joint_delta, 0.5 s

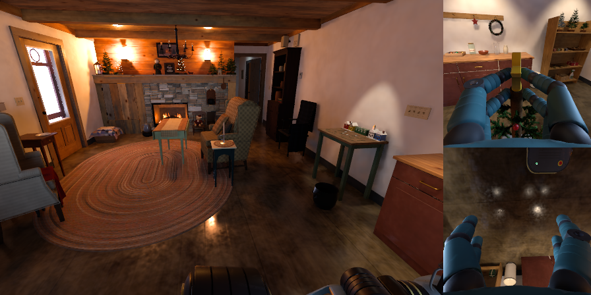R joints 143 79 -127 121 106 -98 -50, 375 -327 356, 0 0 -100, 0 100 0, 112, tips 19 -66 131, 19 66 131, -19 66 131, -19 -66 131. L joints -7 16 11 130 -145 35 -102, 551 276 357, 98 -18 0, -18 -98 0, 6, tips 18 10 130, 19 -12 130, -19 -16 130, -19 15 131. Torso joints 786. Base. Head 86 20. Camera 57 93 728, 7 94 -34, 100 -7 0

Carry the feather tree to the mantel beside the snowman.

R500501500500500500500500 L500500500501499500500494t500485494i501526484m501526487r501476489 B490502506 E500500
